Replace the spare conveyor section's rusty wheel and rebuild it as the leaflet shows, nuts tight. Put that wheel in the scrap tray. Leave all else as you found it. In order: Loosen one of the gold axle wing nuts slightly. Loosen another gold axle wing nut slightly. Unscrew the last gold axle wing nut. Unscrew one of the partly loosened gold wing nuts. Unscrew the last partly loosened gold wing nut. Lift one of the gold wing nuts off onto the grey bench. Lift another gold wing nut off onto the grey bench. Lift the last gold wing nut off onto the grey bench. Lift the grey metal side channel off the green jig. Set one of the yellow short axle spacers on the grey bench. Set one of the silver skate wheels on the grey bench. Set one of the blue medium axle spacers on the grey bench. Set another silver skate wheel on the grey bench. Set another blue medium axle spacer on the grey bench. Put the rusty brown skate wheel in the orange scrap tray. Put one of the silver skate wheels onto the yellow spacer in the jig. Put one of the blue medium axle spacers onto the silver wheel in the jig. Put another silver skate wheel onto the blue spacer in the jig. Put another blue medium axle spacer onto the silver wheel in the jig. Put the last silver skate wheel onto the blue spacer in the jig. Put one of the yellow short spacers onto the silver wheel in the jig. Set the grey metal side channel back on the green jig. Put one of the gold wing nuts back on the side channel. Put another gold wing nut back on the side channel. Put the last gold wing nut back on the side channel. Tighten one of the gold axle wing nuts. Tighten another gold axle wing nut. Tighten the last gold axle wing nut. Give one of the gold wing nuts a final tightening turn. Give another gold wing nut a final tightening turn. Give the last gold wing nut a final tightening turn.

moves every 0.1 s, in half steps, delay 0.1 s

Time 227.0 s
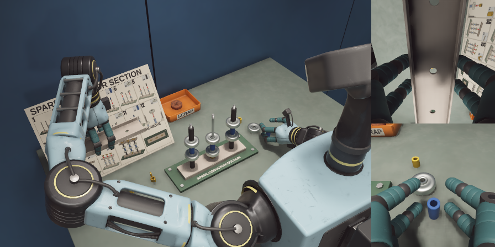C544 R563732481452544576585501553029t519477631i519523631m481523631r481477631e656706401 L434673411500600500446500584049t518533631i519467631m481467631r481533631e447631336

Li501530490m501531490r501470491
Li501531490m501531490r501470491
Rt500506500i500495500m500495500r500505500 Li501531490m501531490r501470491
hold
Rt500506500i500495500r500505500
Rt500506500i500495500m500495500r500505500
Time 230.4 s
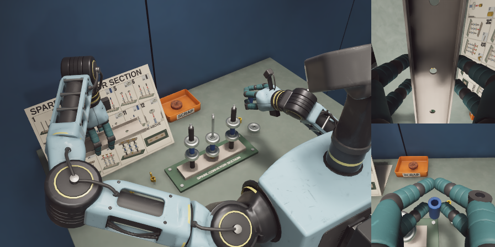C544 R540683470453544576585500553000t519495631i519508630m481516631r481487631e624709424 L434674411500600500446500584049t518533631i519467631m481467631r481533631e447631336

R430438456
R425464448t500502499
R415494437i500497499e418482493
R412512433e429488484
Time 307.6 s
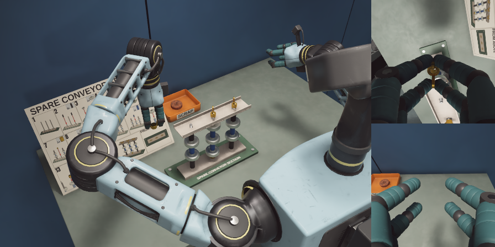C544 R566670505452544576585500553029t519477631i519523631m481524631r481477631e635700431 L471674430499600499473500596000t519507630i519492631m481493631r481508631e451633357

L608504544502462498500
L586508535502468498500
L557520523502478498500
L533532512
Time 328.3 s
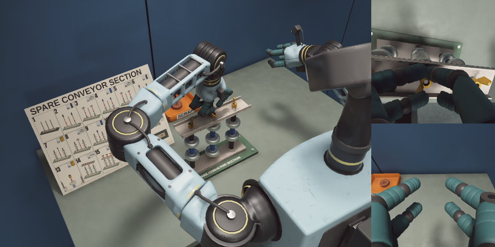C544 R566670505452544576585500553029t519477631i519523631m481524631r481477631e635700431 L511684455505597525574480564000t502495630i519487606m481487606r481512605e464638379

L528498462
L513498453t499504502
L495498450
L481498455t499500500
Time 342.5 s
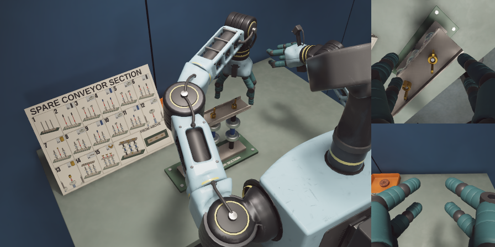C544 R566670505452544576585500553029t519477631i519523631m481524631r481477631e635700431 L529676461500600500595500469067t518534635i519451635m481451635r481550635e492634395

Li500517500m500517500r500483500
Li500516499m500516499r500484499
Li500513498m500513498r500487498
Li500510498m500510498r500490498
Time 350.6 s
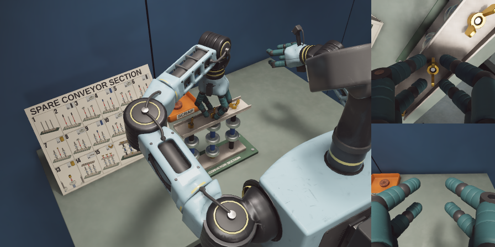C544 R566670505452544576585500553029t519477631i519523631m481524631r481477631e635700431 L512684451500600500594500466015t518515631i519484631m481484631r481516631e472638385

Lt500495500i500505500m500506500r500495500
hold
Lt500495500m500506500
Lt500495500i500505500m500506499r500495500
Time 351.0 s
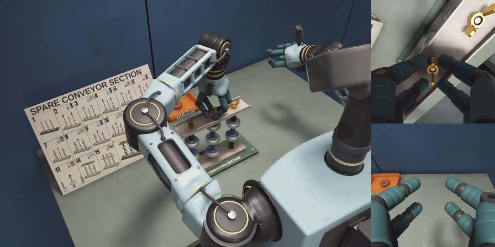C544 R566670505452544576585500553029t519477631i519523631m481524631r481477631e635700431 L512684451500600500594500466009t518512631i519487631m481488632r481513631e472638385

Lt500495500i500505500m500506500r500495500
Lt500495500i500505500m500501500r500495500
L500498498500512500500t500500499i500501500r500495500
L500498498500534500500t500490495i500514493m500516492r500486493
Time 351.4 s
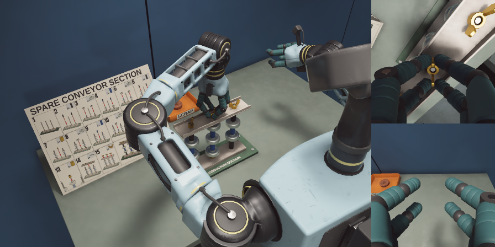C544 R566670505452544576585500553029t519477631i519523631m481524631r481477631e635700431 L512684451500600500594500466001t518508632i519491631m481491632r481509631e472638385

L498500498500552500500t500481489i500528482m500530481r500473483
L498500498502562500500t500474484i500538471m500539470r500464472
L498498498502566500500t500476484m500537471
L500498498500566500500t500476485i500536473m500536472
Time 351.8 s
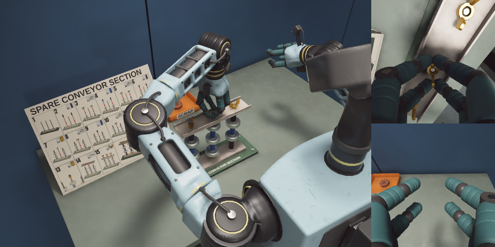C544 R566670505452544576585500553029t519477631i519523631m481524631r481477631e635700431 L512684451500600500582500443000t518506630i519492631m481493631r481507631e472638386

L500498498500560500500t500477485
L500498498500552500500
L500498498500540500500
L500498498500530500500
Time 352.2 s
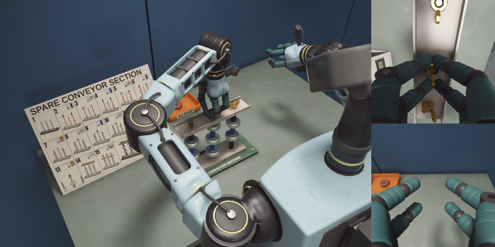C544 R566670505452544576585500553029t519477631i519523631m481524631r481477631e635700431 L512684451500600500556500417000t518505630i519492631m481494631r481508631e472639386

L500498496500522500500
L500498496502518500500t500478486m500534473r500464471
L500498496500514500500
hold
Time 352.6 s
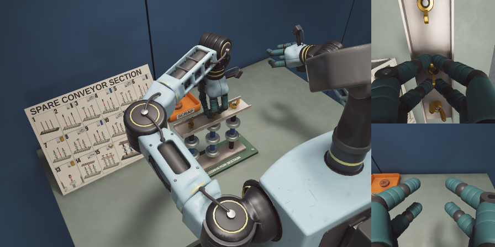C544 R566670505452544576585500553029t519477631i519523631m481524631r481477631e635700431 L512684451500600500543500409000t519505630i519492631m481495631r481508631e472639386

hold
hold
L498496498
hold
hold
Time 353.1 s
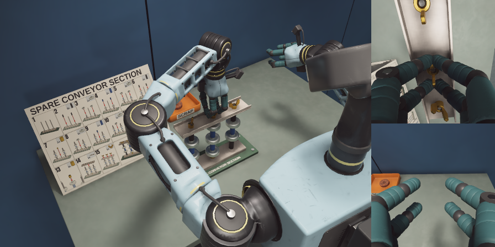C544 R566670505452544576585500553029t519477631i519523631m481524631r481477631e635700431 L512684451500600499540500408000t519505629i519493630m481495630r481508631e472639386

hold
L500496496502506498500
L500496496502510500500
L500496496500512500500
Lt500479488m500533475r500462471
hold
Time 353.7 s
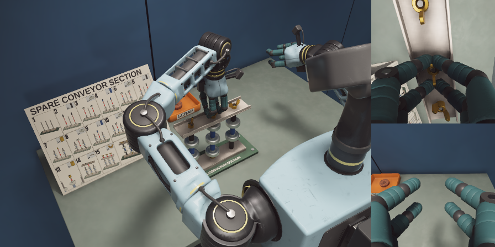C544 R566670505452544576585500553029t519477631i519523631m481524631r481477631e635700431 L512684451500600500537500407000t519505629i519492631m481496630r481509631e472640386

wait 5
L500494494
Li500538472m500532476r500462470
hold
hold
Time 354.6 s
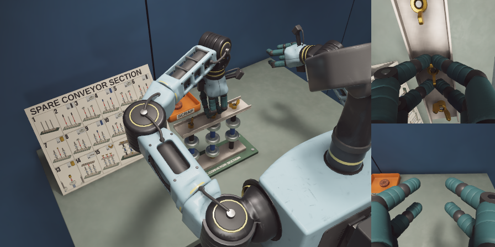C544 R566670505452544576585500553029t519477631i519523631m481524631r481477631e635700431 L512684451500600500536500407000t519504630i519491631m481496630r481509631e472640386

Lt500485491i500530480m500525483r500469479
Lt500495498i500511495m500509496r500488495
Lt500501500i500499500m500499500r500501500
Lt500503500i500497500m500497500r500503500
Lt500505500i500496500m500496500r500505500
Lt500509500i500495499m500491499r500507499
Lt500508501i500495499m500491500r500504500
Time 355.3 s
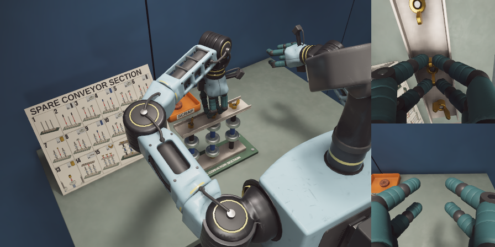C544 R566670505452544576585500553029t519477631i519523631m481524631r481477631e635700431 L512683450500600500535500406004t519507630i519486632m481492631r481512631e472639386

L498500498i500498500m500494500
Li500501500r500499500
Lr500499500
hold
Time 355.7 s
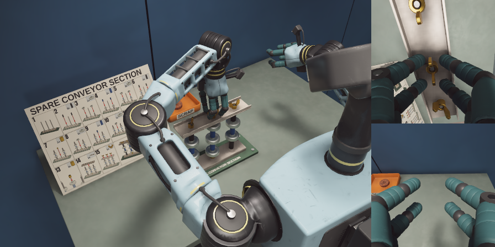C544 R566670505452544576585500553029t519477631i519523631m481524631r481477631e635700431 L512683450500600500534500406016t519515631i519483631m481484631r481516631e472639386

hold
hold
hold
L498502498
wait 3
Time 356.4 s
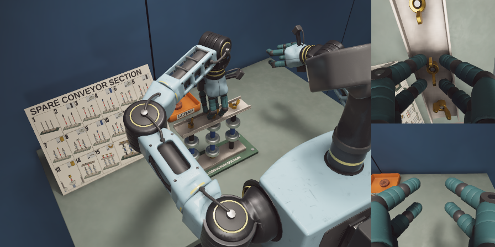C544 R566670505452544576585500553029t519477631i519523631m481524631r481477631e635700431 L512684450500600500534500406014t519515631i519485631m481484631r481515631e472640386

L500480498
L498462496502498500500
L492458492502490500500
L483466485500476500500
L465482476500448500500
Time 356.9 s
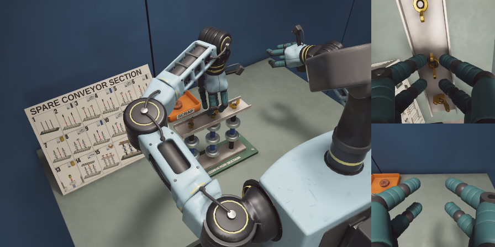C544 R566670505452544576585500553029t519477631i519523631m481524631r481477631e635700431 L511679450500600500536500407014t519515631i519485631m481484631r481515631e472637385

L448492467500422500500
L436500458500404500500
L434502456500400500500
L442502461500412500500
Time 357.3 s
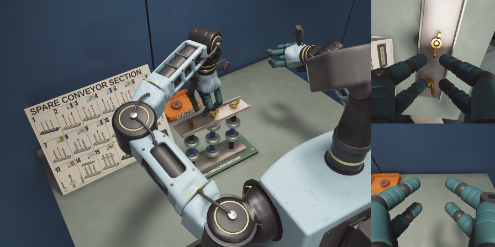C544 R566670505452544576585500553029t519477631i519523631m481524631r481477631e635700431 L504677446500600500570501429014t519515631i519485631m481484631r481515631e466637380

L456500467500430500500
L473500480500458500500
L489500489498480500500
hold
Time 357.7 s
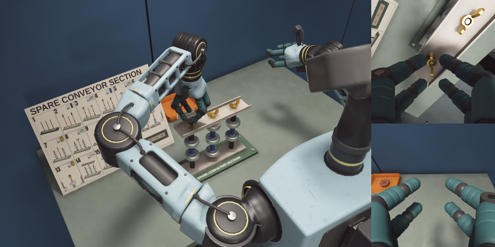C544 R566670505452544576585500553029t519477631i519523631m481524631r481477631e635700431 L495677440500600501594500467014t519515631i519485631m481484631r481515631e460637373

hold
hold
L500510498e502498502
L500522498500502500500
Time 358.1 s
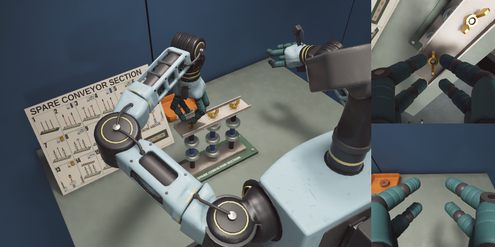C544 R566670505452544576585500553029t519477631i519523631m481524631r481477631e635700431 L495677440500600500595500469014t519515631i519485631m481484631r481515631e460637373

L500532498
L500532498502502500500
L500524498502502500500
hold
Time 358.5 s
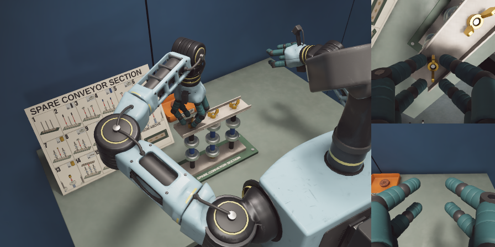C544 R566670505452544576585500553029t519477631i519523631m481524631r481477631e635700431 L495682440500600500595500468014t519515631i519485631m481484631r481515631e459638373

hold
hold
Lt500496500i500505500m500505500r500495500
hold
Lt500496500r500495500
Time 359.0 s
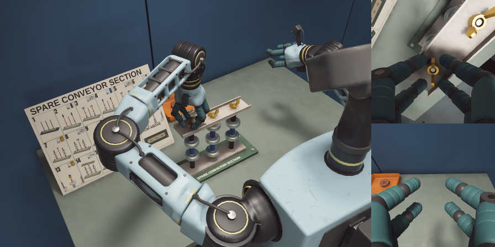C544 R566670505452544576585500553029t519477631i519523631m481524631r481477631e635700431 L495684440500600500595500468013t519514631i519485631m481485631r481515631e459639373

Lt500496500i500505500m500505500r500495500
Lt500496500i500505500m500505500r500495500
Lt500496500i500505500m500505500r500495500
L500498496500504500500t499500500i500501500m500501500r500499500
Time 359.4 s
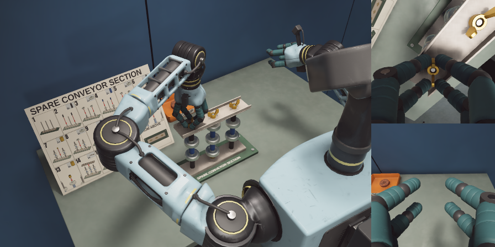C544 R566670505452544576585500553029t519477631i519523631m481524631r481477631e635700431 L495684440500600500595500468003t519510631i519490631m481490631r481510631e459639373

L500498496500524500500t500491495i500515492m500515492r500485492
L500500496500546500500t500482489i500529481m500528482r500471481
L500500498500560500500t500476484i500537471m500536472r500463471
L500498498500566500500t500477486i500536473m500535474r500464473
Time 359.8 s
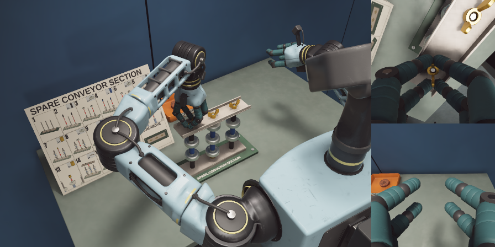C544 R566670505452544576585500553029t519477631i519523631m481524631r481477631e635700431 L495684440500600500590500457000t518507630i519492631m481493630r481507631e459639373

L500498498500568500500m500534474
L500496498500566500500t500478487
L500496498500558500500
L498496498500546500500
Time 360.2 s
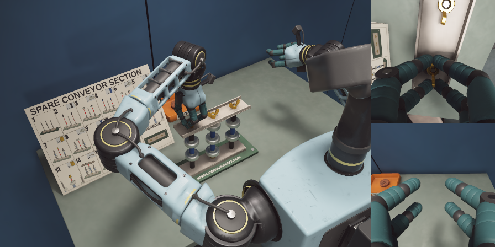C544 R566670505452544576585500553029t519477631i519523631m481524631r481477631e635700431 L495684440500600500562500422000t518506629i519493631m481494630r481507631e459640373

L498496498500534500500
L498498498500526500500
L500498498500518500500
Lm500532476r500463472
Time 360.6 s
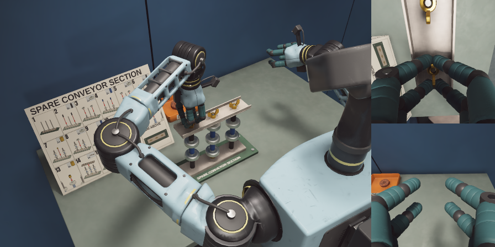C544 R566670505452544576585500553029t519477631i519523631m481524631r481477631e635700431 L495684440500600500545500411000t518505629i519492631m481495630r481508631e459641373

L498498496500506500500
L498496496500506500500t500480487i500536472
L498498496500506500500
L498498498500506500500
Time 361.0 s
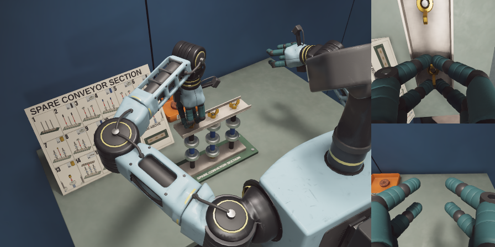C544 R566670505452544576585500553029t519477631i519523631m481524631r481477631e635700431 L495684440500600500543500410000t519505629i519492631m481495630r481509631e459641373

L498496496500506500500t500481488i500537472r500462471
hold
hold
Lt500485492i500530481m500524484r500469480
Lt500495498i500511495m500509496r500488495
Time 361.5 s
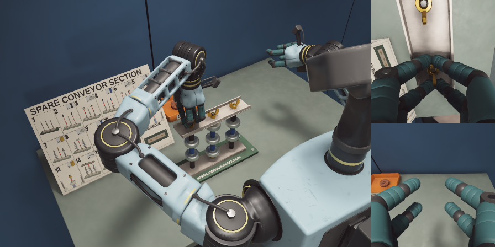C544 R566670505452544576585500553029t519477631i519523631m481524631r481477631e635700431 L495684440500600500541500409000t519505629i519491631m481495630r481509631e459641373

Lt500501500i500499500m500499500r500501500
Lt500503500i500497500m500497500r500503500
L500498498t500505500i500496500m500495500r500505500
Lt500508500i500495499m500492500r500505499
L500500498t500506501
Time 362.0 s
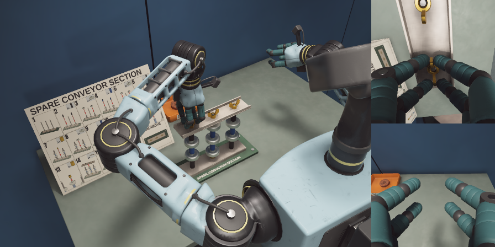C544 R566670505452544576585500553029t519477631i519523631m481524631r481477631e635700431 L495683440500600500540500408006t519509629i519487631m481491630r481513632e459641373

Lt500504502i500498500r500502500
Lt500502501m500497501
hold
Lt500501500r500499500
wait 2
L500476496t500512500i500488500m500488500r500512500
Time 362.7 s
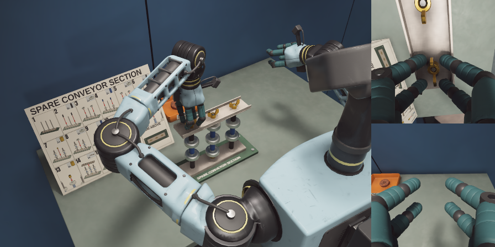C544 R566670505452544576585500553029t519477631i519523631m481524631r481477631e635700431 L495684440500600500540500408014t519515631i519484631m481484631r481516631e459641373

L498450496t500523500i500478500m500477500r500522500
L493432488i500479500m500479500
L483430477
L462442458e480476463
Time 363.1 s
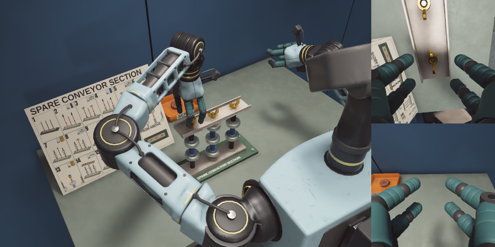C544 R566670505452544576585500553029t519477631i519523631m481524631r481477631e635700431 L494676439500600500540500408053t519536631i519466631m481466632r481534632e459638373

L443456439e466476438
L424466422e457476415
L415470411r500501500e455488405
L411472405e458500401
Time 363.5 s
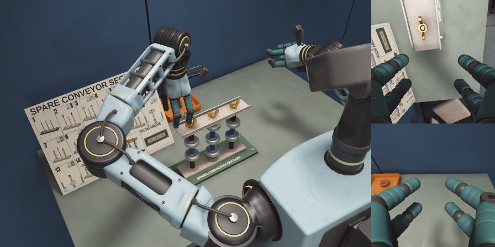C544 R566670505452544576585500553029t519477631i519523631m481524631r481477631e635700431 L484668429500600501540501408059t519538631i519462631m481462631r481537631e454634363

L413474405
L424476420
L440482436
L464490460
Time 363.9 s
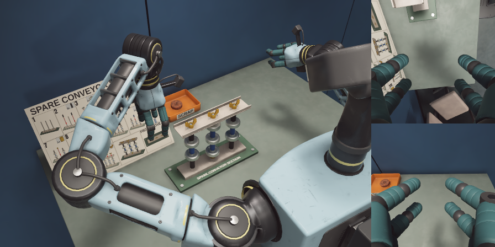C544 R566670505452544576585500553029t519477631i519523631m481524631r481477631e635700431 L469663414500600501540501408060t519538631i519462631m481462631r481538631e447634346

hold
L498498494
hold
L502498498500500500500
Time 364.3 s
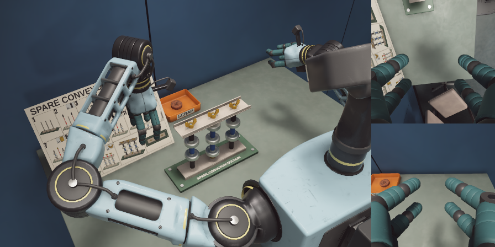C544 R566670505452544576585500553029t519477631i519523631m481524631r481477631e635700431 L466662410500600500540500408060t519538631i519462631m481462631r481538631e446635342

hold
hold
hold
hold
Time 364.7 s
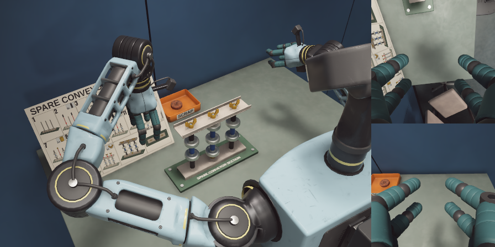C544 R566670505452544576585500553029t519477631i519523631m481524631r481477631e635700431 L466662410500600500540500408060t519538631i519462631m481462631r481538631e446635342

hold
hold
hold
hold
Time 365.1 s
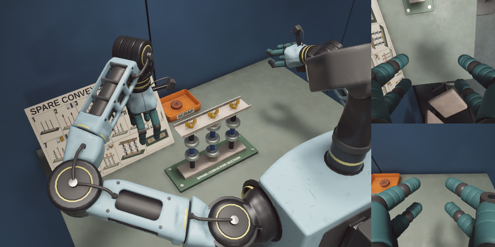C544 R566670505452544576585500553029t519477631i519523631m481524631r481477631e635700431 L466662410500600500540500408060t519538631i519462631m481462631r481538631e446635342

hold
hold
hold
hold
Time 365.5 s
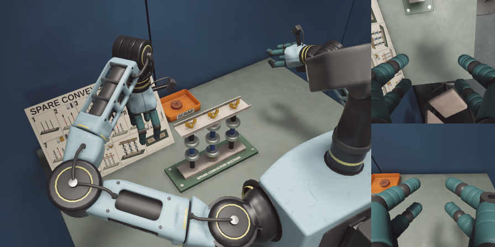C544 R566670505452544576585500553029t519477631i519523631m481524631r481477631e635700431 L466662410500600500540500408060t519538631i519462631m481462631r481538631e446635342

done
